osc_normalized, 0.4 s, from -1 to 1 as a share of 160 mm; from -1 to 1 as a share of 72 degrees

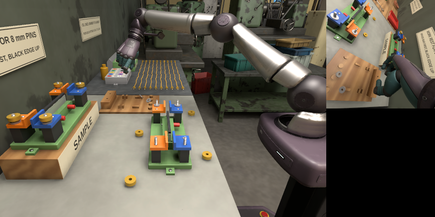R 631 -329 164, 23 -16 -96, 25 96 -9, 20, tips 17 22 106, 17 72 107, 7 43 75, -10 40 66, -22 39 59. Base. Camera 502 531 408, -3 -90 -44, -100 2 1

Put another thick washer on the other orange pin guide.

[0.025, 0.283, -0.031, -0.038, 0.101, -0.368, 0.57, 0.000, 0.000, 0.000, 0.000, 0.000, 0.000, 0.000, 0.000, 0.000, 0.000, 0.000, 0.000, 0.000, 0.000, 0.000, 0.000, 0.000, 0.000]
